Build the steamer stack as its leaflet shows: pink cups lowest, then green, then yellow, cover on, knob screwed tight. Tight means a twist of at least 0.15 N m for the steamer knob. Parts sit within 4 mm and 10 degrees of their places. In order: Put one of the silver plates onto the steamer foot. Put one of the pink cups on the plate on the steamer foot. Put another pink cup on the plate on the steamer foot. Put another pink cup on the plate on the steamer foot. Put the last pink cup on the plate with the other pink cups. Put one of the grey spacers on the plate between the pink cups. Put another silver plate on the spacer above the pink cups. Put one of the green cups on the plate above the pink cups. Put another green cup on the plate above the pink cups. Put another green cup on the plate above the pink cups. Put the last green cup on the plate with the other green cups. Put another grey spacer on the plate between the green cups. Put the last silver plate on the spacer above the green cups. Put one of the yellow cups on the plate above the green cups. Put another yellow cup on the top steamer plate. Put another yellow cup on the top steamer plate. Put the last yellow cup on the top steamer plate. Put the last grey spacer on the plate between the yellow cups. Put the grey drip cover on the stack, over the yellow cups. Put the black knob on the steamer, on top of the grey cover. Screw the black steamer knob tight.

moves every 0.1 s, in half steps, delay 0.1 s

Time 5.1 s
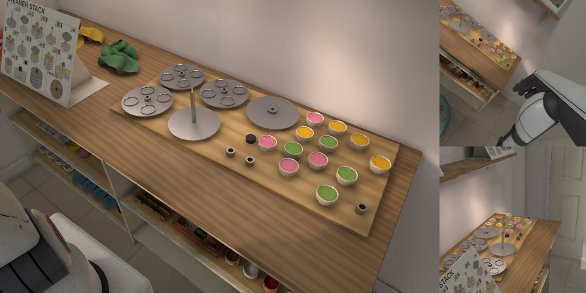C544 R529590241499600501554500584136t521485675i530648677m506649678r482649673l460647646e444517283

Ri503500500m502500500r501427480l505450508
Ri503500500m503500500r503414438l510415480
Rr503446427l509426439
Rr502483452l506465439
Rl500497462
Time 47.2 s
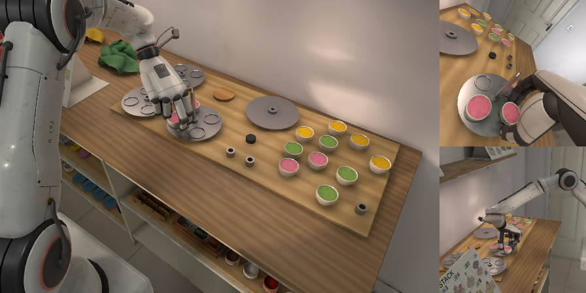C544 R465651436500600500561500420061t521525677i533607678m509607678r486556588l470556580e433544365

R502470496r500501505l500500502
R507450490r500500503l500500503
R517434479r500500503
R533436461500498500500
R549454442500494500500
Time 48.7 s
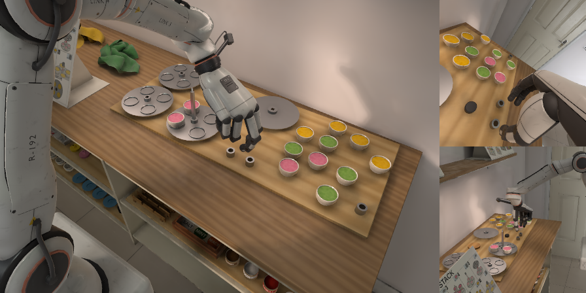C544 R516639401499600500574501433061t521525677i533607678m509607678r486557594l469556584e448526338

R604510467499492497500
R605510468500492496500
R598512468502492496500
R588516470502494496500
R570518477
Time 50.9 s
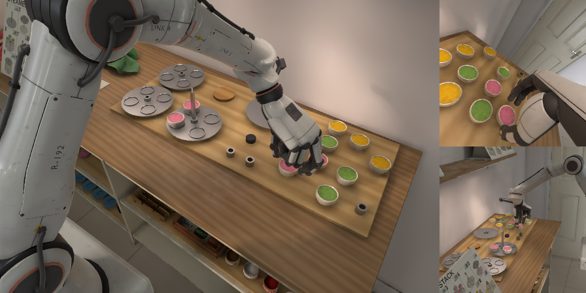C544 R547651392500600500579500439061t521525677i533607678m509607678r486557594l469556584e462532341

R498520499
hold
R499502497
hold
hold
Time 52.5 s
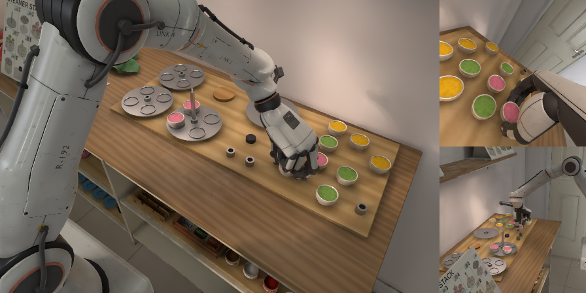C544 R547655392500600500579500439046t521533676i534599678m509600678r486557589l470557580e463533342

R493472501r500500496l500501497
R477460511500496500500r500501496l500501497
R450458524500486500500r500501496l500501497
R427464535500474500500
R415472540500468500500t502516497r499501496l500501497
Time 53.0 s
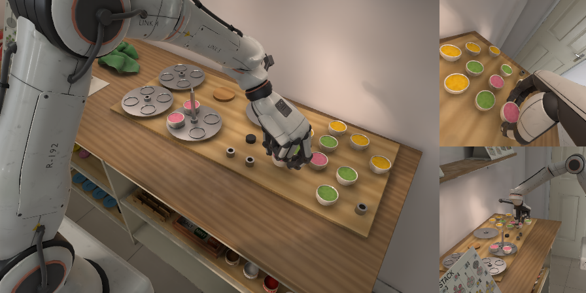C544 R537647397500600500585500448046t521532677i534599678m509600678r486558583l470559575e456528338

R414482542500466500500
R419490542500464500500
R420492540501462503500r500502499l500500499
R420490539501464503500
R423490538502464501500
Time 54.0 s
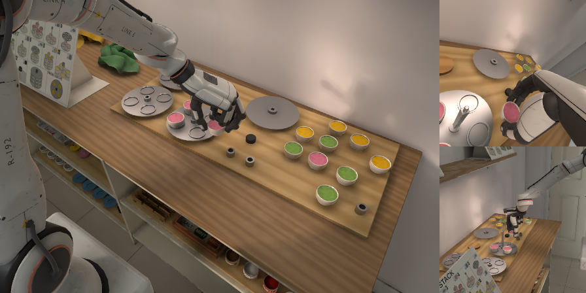C544 R492642421501600500599499514046t522532677i534599678m509600678r485561579l469560572e437520328

R436504531501484503500
R458512522501492503500
R479512510
R492504503
R498498499502500501500
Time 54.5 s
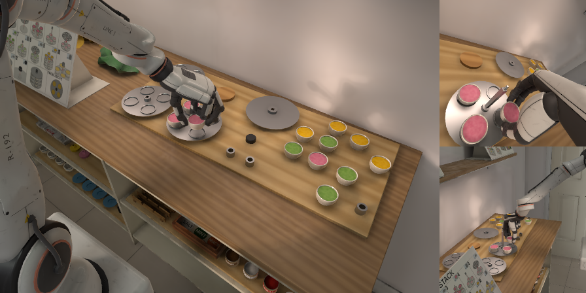C544 R482644426500600499598500522046t522532677i534599678m509600678r485561579l469560572e435520331

R502498496502500501500
hold
hold
R501498498
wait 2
R502498496
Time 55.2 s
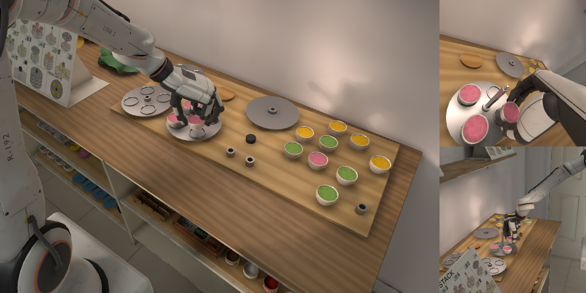C544 R482644426500600500598500522046t522532677i534599678m509600678r485561579l469560572e435520330

hold
hold
hold
R501508498
R499518497
R499522497
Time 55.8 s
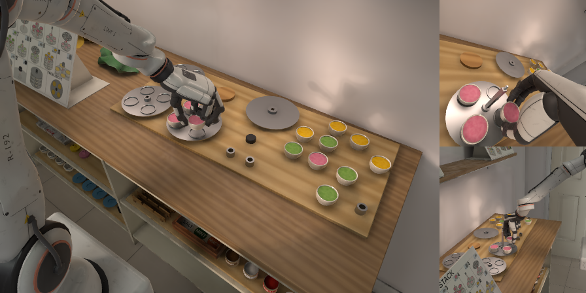C544 R482646426500600500598500521046t522532677i534599678m509600678r485561579l469560572e435521332

R498522499
R499520497
R499516497
R501508498
R501500498
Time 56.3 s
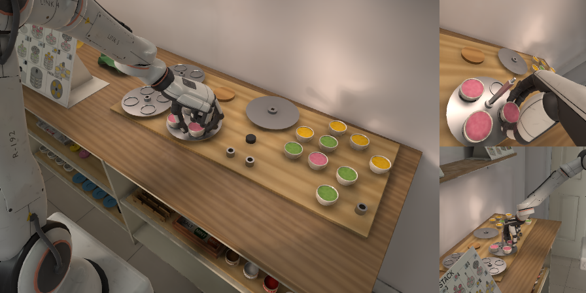C544 R481652426500600500598500521046t522532677i534599678m509600678r485561579l469560572e435522335

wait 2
Rt501508499i499496499m500496499
Rt500501500i500499500m500499500
Rt500499500i500501500m500501500
Rt500499500i500502500m500502500
Rt500498500i500502500m500503500
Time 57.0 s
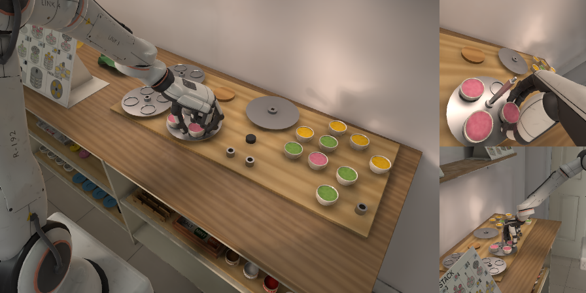C544 R481651426500600500598500521049t521530677i534601678m509601678r485561579l469560572e435522334

Rt500498500i500503500m500503500
Rt500494500i500506500m500506500r500497504l501497503
Rt500496500r500498504l500498504
Rr500497509l501497508
Rr500500506l501500505
R501490498r500499504l501500503
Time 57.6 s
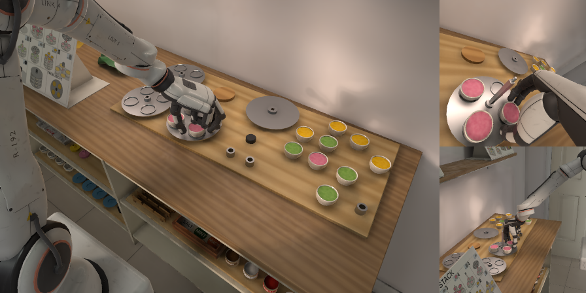C544 R481651426500600500598500521061t521525677i534607678m509608678r485558585l469557577e435522334

R501472498r500500503l501500502
R506450496r500500503l500500502
R515430492r500500503l500500502
R535428484r500500503l500500502
R558440478r500499502
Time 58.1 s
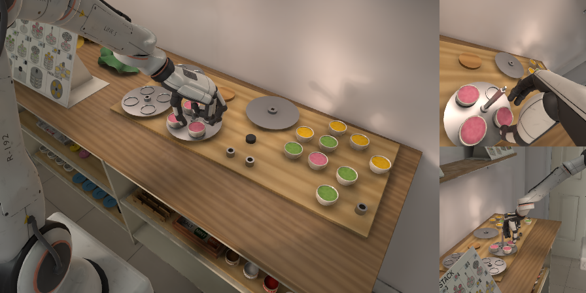C544 R484639425500600501598500522061t521525677i534607678m509608678r486558592l469556582e435519326

R580458473500498500500l501499502
R591480469500496500500t500501500
R597498466
R599508467499498497500
R599514467499496497500
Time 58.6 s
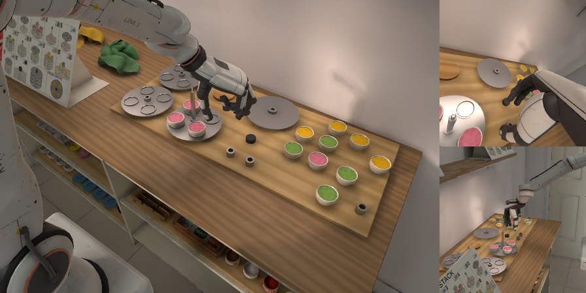C544 R507633418499600500597501524061t521526677i534607678m509608678r486557594l470555585e440518323

R599514467
R599514467501498498500
R599514467501498498500
R599514467502498496500
R599514467502498496500
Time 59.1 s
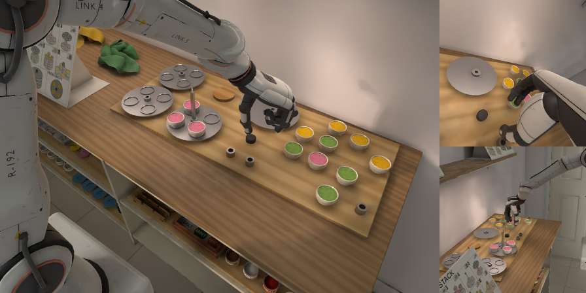C544 R535637409499600500596502527061t521526677i534607678m509608678r486557594l470555585e450521325

R597516468499496497500
R597516468
R591518469502498496500
R581520471
R563522478
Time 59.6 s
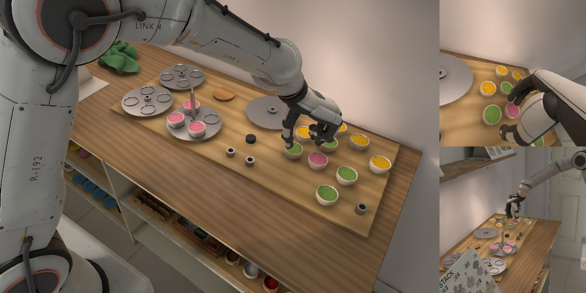C544 R561642401499600500595501530061t521526677i534607678m509608678r486557594l470555585e464527328

R538522486
R519516494
R505506498
hold
hold
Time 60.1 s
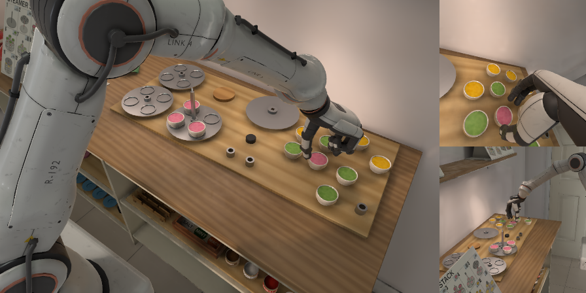C544 R569646399500600500595500530061t521526677i534607678m509608678r486557594l470555585e468529329

hold
hold
hold
R496498500
hold
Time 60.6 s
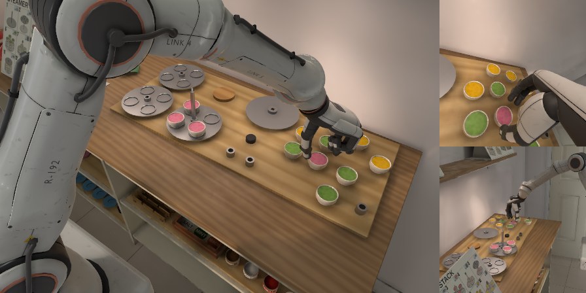C544 R569646399500600500595500530061t521526677i534607678m509608678r486557594l470555585e468529329

hold
hold
R500508500
R500520500
R498530499
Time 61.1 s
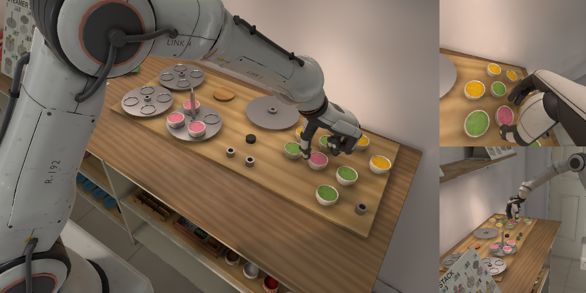C544 R569649399500600500595500530061t521526677i534607678m509608678r486557594l470555585e468530330

R497532496
R499526497
R499518497500500500500
R498510499
R498502499
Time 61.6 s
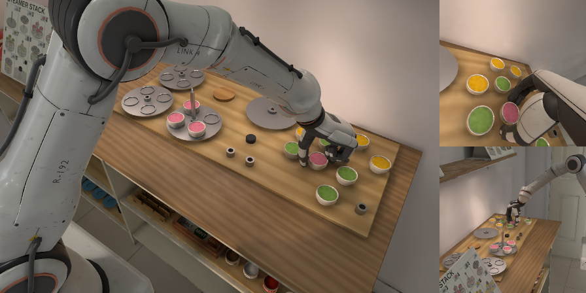C544 R568655399500600500595500530061t521526677i534607678m509608678r486557594l470555585e471532332

hold
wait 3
Rt500506500i500495500m500495500
hold
Ri500495500m500494500
Rt500504500i500495500m500494500
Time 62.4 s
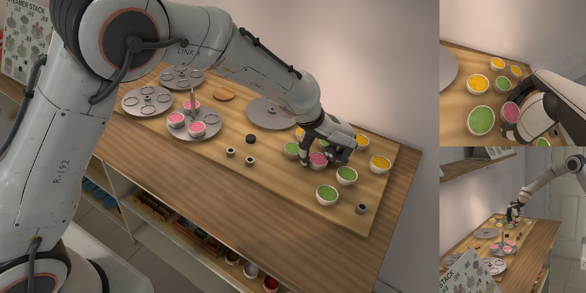C544 R568655399500600500595500530050t521531677i534602678m509603678r486557594l470555585e471532332

Rt500499500i500495500m500494500
Rt500502499i499499499m500499499
Rt500509498i499498499m499498498r500500498l501500498
Rt501516497i499496499m499496498r500500496l501501496
R498488499t501516497i499493499m500493498r500500496
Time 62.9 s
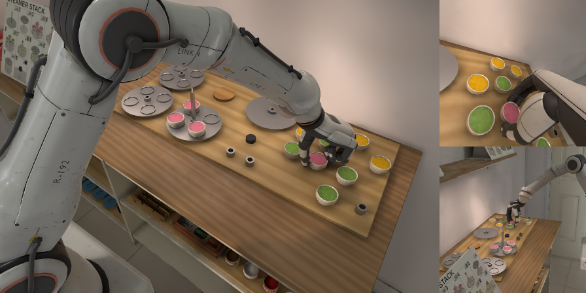C544 R568655399500600500595500530047t521532676i533601678m509601678r486557592l470556582e471532332

R498470499r500500496l501501496
R492446503r500500496l501501497
R480426508500498500500r500501496l501501497
R462420519500490500500r500501496l500501497
R442434531500476500500
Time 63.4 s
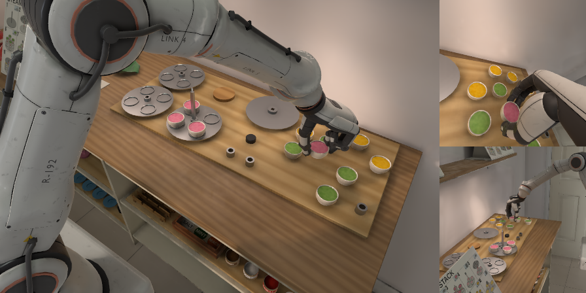C544 R566643401500600501595499531046t522533676i533600678m509600678r486558586l470557577e466528329

R427456540499466502500r500501496l500501497
R423478542499464502500
R422494544499464502500r500501497l500501497
R426502541501464503500r500502498
R427506540501462503500
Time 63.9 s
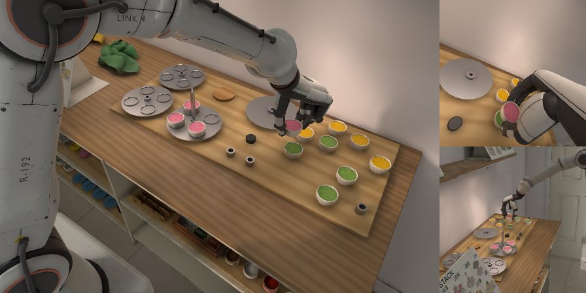C544 R544635413501600499579500562046t522533676i533600678m509600678r486559581l469559573e455522325

R430506537502462501500t500514497r499502499
R430504537501462503500
R432504538501462503500
R432506538503462504500
R432506538503464504500
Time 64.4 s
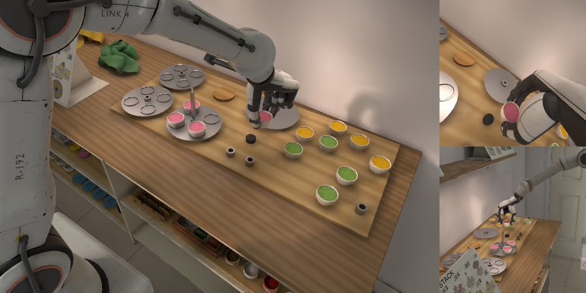C544 R528637422501600499555500583046t521533676i533600678m509601678r486561580l469559572e452522325

R430506537503464504500
R429506539501464503500
R426508541501462503500
R420510545502462501500
R420512543504466502500
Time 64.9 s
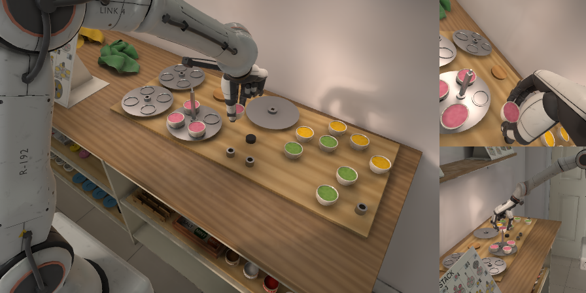C544 R506639435501600499519501598046t521533676i533600678m509601678r486561580l469559572e451523329

R423516542503472504500
R438518534501482503500
R457520523501490503500
R479514510
R493506501
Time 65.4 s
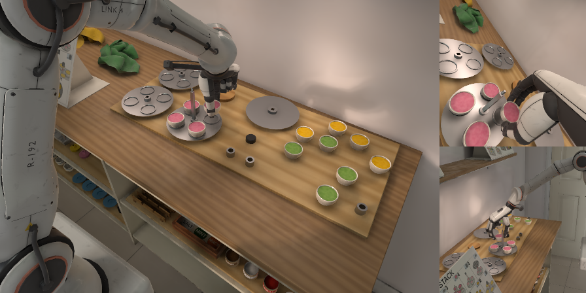C544 R492644443501600499504501600046t521533676i533600678m509601678r486561580l469559572e450524334

hold
hold
hold
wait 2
R502498496
hold
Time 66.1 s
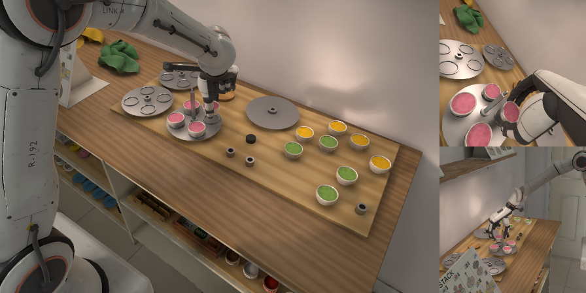C544 R492644443500600500504500600046t521533676i533600678m509601678r486561580l469559572e450525334

hold
hold
R501508498
R501518498
R501522498
R499522497
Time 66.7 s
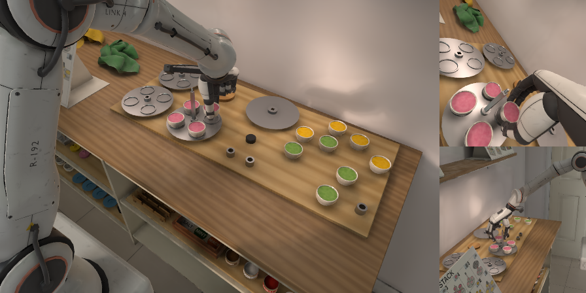C544 R492647443500600500504500600046t521533676i533600678m509601678r486561580l469559572e451526336

R499520497
R500516500
R501508498
hold
hold
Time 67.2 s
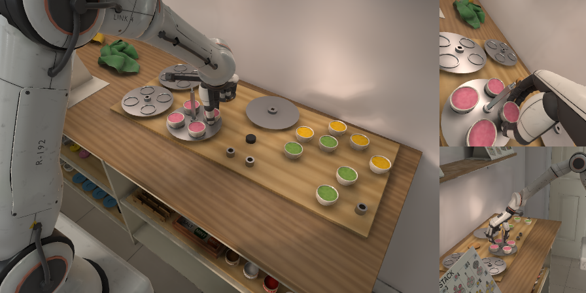C544 R492652443500600500504500600046t521533676i533600678m509601678r486561580l469559572e452527338

hold
Rt500510498i500494499m500494499
Rt500503500i500498500m500498500
Rt500499500i500501500m500501500
Rt500499500i499502500
Rt500499500i500502500m500502500
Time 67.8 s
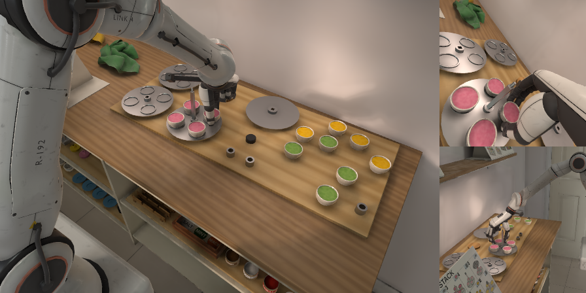C544 R492651443500600500504500600048t521532677i534601678m509601678r486561580l469559572e452527338

Rt500498500i500502500m500503500
Rt500495500i500504500m500505500r500499502l500499502
Ri500504500r500498506
Rr500499505l501497507
Rr500498509l501499504
R499494497l501499503
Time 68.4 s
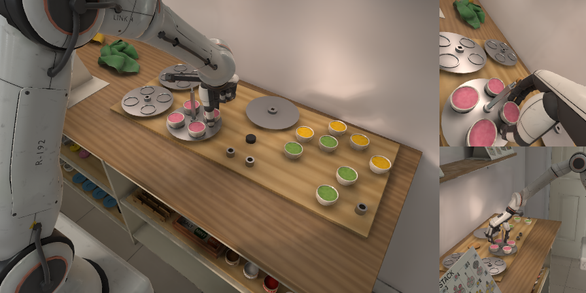C544 R492652443500600500504500600059t521526676i534607678m509607678r486559586l469556577e452527338

R499478497r500499506l500500502
R501460494l500500502
R507442481500502500500r500500502l500500502
R514438462l501500502
R527456437500504500500l501500502
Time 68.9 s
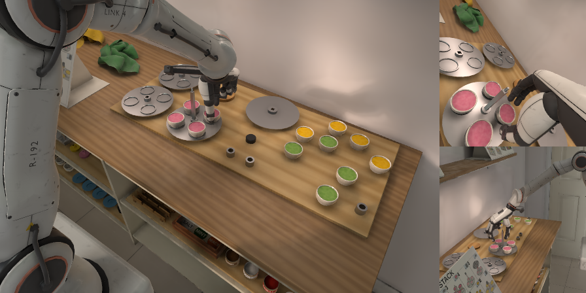C544 R493642440500600500505500600060t521526676i534607678m509607678r486557593l469556581e449523331

R535478417500506500500l501500502
R539502403497508501500l500500502
R540518402497508501500
R537528407497506501500l500499502
R531530419498506499500l501499501
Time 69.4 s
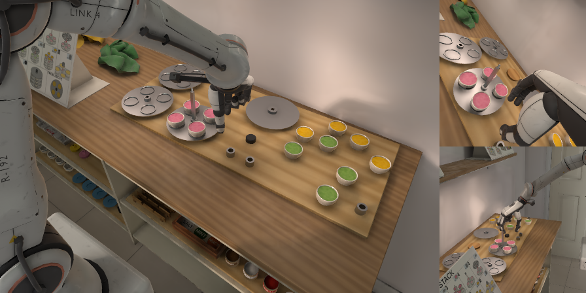C544 R503640417500600501511499599060t521526676i534607678m509607678r486557594l469556584e447519318

R521530444
R513526469
R505516485497500501500
hold
hold
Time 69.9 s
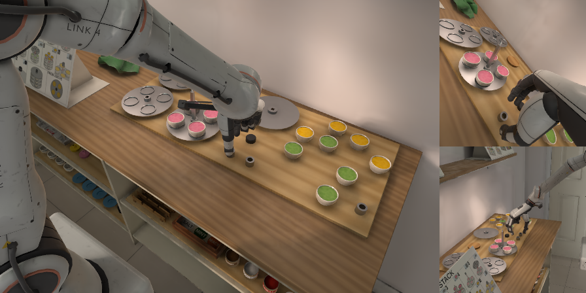C544 R507646406500600500514500599060t521526676i534607678m509607678r486557594l470555584e448519317

hold
R500506500t500506500i500494500m500494500
R500514500t500511500i500489500m500489500
R498516499t500512500i500488500m500488500
R499516497t500510500i500494500m500495500
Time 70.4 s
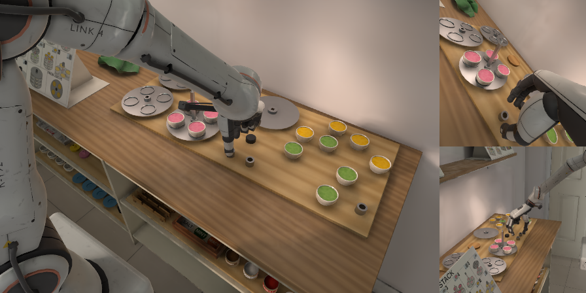C544 R507648407500600500513500599044t521534677i534599678m509599678r486557594l470555584e449519318

R499516497t500503500i500495500m500495500
R501514498t500502500m500496500
R499514497m500498500
R499516497t501507499i500496499m500497499r500500498l500500498
R498514499t500501500i500499500m500499500r500500501l501500500
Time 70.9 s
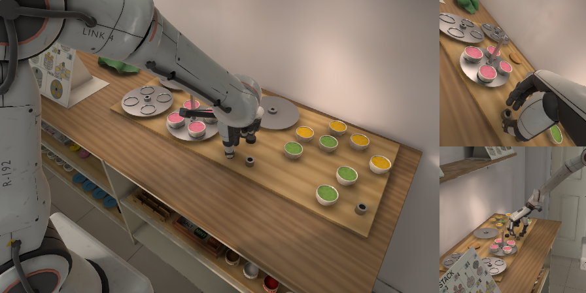C544 R507652406500600500513500599031t521540677i534592678m509592678r486557594l470555584e451520320

R500512500r500500501l500500501
hold
R499502497t500499500i500501500
hold
hold
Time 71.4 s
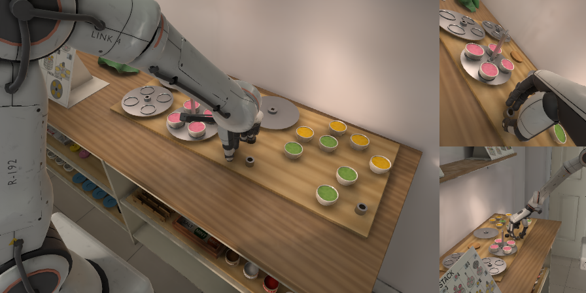C544 R507655406500600500513500599029t521541676i534591678m509591678r486557594l470555585e452521321

Rt500502500i500497500m500497500
Rt500504500i500495500m500495500
Rt500504500i500495500m500495500
Rt500504500i500495500m500495500
Rt500504500i500495500m500494500
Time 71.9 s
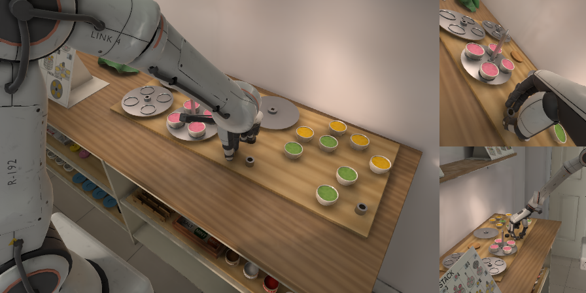C544 R507655406500600500514500599019t522545676i534586678m509586678r486557594l470555585e452521321

Rt500499500i500494500m500499500
Rt500503499i500498499m500498499
Rt501511497i499496498m499495497r500500497l501501497
Rt501516496i499496498m499493497r500500496l501501496
Rt501514496i499495498r500500496
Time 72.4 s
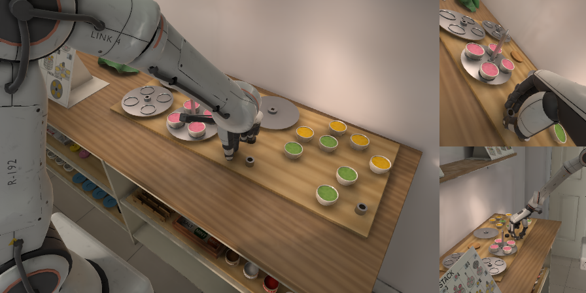C544 R507656406500600500514500599015t522547676i534583678m509584678r486557591l470556582e452521321

R500496500i499494498m500493497r500500496l501501496
R497484501r500500496
R493468505500502500500i498493498r500501496l501501497
R482452518500506500500t500512497r500501496l500501497
R472444529500512500500t500513496m500492497r500501496l500500497
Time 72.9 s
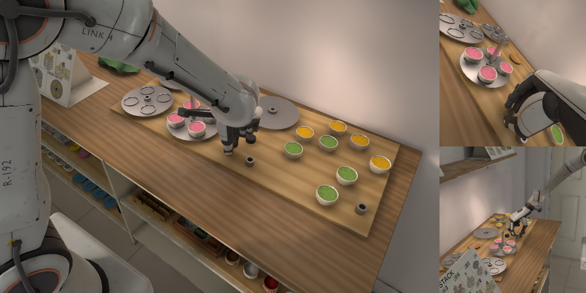C544 R506651408500600500515500599014t522548676i534583678m509584678r486558586l470558578e451520320

R464442536500516500500t500515496i499492498r500501496l500501497
R463444539500518500500t501518494i499491497m499491496r499501496l500501497
R463446539500520500500t501519494i498491497m499490496r499501497
R466448537500520500500r499502498l500501498
R469450536500518500500
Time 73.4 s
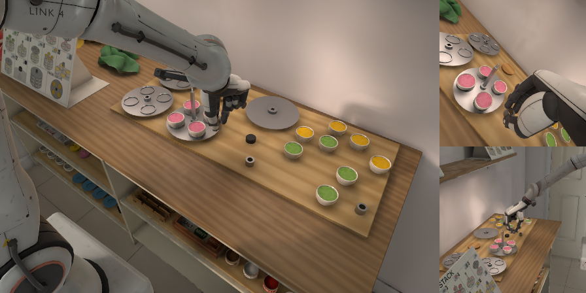C544 R497636418500600500531500595014t522548676i534583678m508583678r486559580l469559573e441517315

R466452537500518500500
R463452538500518500500
R463450538502520501500
R461448543502520501500
R456446547500518500500
